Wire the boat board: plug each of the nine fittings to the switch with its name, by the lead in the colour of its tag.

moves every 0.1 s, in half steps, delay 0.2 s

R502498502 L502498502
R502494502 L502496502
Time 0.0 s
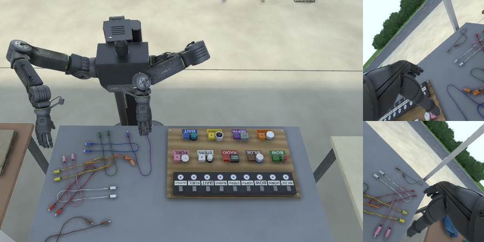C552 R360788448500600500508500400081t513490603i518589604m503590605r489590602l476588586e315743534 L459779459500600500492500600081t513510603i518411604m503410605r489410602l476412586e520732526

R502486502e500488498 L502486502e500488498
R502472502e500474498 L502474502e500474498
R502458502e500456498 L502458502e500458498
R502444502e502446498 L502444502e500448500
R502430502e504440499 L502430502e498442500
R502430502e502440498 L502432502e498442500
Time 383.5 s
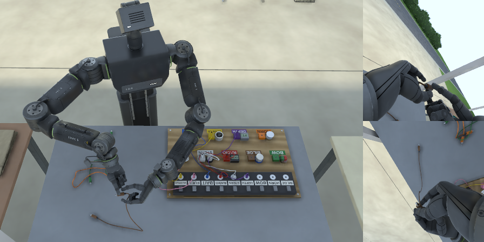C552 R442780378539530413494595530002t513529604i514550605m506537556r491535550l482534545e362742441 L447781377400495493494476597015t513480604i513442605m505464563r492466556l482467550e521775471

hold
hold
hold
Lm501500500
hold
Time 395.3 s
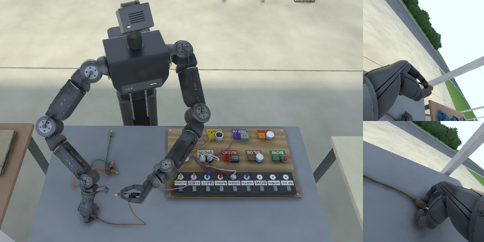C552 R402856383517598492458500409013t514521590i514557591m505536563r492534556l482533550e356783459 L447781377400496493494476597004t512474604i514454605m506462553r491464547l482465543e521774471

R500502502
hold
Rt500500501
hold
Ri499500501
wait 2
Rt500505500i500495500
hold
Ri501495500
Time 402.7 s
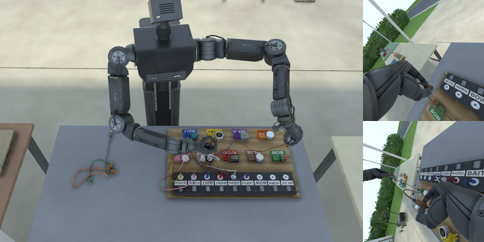C552 R544800453578490562554560441003t515527590i515548592m505537556r491535550l482534545e431800478 L622783438495600498409497541004t512474604i514454605m506462553r491464547l482465543e606729525

B491545473
B492537478
B494528483
Rt500502500i501496498 B496518489
R494498501 B498508495
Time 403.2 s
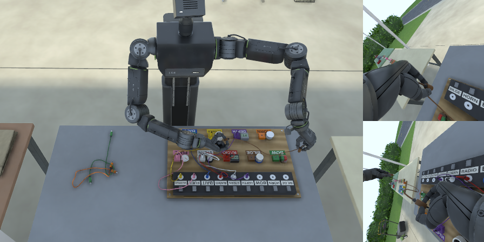C552 R557800456584490554548560436003t515527590i515548592m505537556r491535550l482534545e448800493 L633783432495600498414496550004t512474604i514454605m506462553r491464547l482465543e627729520

hold
hold
hold
hold
hold
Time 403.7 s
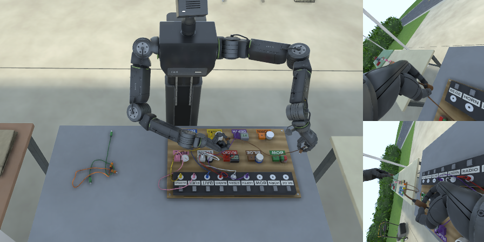C552 R558800455585490553547560435004t515526591i516548592m505537556r491535550l482534545e451800495 L633783431495600499414497552004t512474604i514454605m506462553r491464547l482465543e631729519

hold
hold
Rt500504498
hold
hold
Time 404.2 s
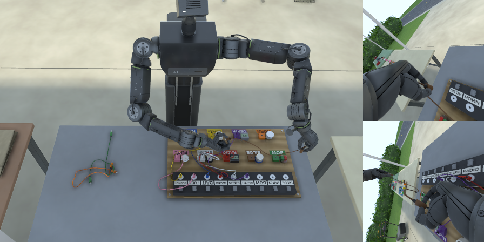C552 R558800456585490553547560435004t515526591i516548592m505537556r491535550l482534545e451800495 L634783431495600498414497552004t512474604i514454605m506462553r491464547l482465543e631729519

hold
L498512502498498498500
L496534501497492495500
L496572501494480489500
L496608501493466486500
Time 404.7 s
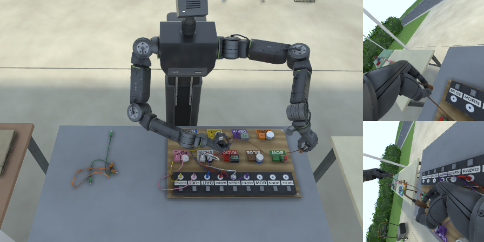C552 R558800456585490553547560435003t514527590i516548592m505537556r491535550l482534545e451800495 L634784431496600498414497551004t512474604i514454605m506462553r491464547l482465543e631729519

L496642501496456491500e467534432
L496658501498452500500e459546422
L498660502501456506500
L499652504502464511500
Re502498498 L499624504502474509500e469572455
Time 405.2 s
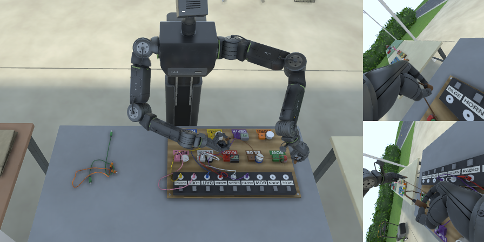C552 R558800456585490552547560435003t514527590i516548592m505537556r491535550l482534545e451800495 L634808431501600496404502529004t512474604i514454605m506462553r491464547l482465543e627734510

L499594506503484507500e476562468
L499560504501492504500e483538482
L497534504
hold
L497506504
